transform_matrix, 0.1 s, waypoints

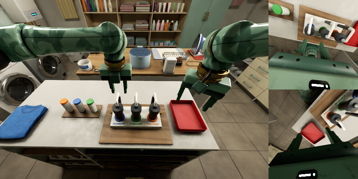R 355 -211 293, -1 -1 -100, 51 86 -2, 81. L 433 68 277, 0 0 -100, 0 -100 0, 43. Base. Head 0 45. Camera 125 0 590, 71 1 -71, 1 -100 0
right matrix: -0.859 0.511 -0.010 0.355 0.512 0.859 -0.013 -0.211 0.002 -0.017 -1.000 0.293; gripper: 0.081
left matrix: 1.000 -0.001 -0.001 0.433 -0.001 -1.000 0.000 0.068 -0.001 0.000 -1.000 0.277; gripper: 0.043
base: 0.000 0.000 0.000
head: 0.007 0.786

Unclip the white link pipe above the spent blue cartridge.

right matrix: -0.607 0.795 -0.002 0.390 0.795 0.607 -0.002 -0.162 0.000 -0.002 -1.000 0.245; gripper: 0.069
left matrix: 1.000 0.001 0.000 0.473 0.001 -1.000 0.000 0.099 0.000 0.000 -1.000 0.251; gripper: 0.032
base: 0.000 0.000 -0.001
head: 0.005 0.786
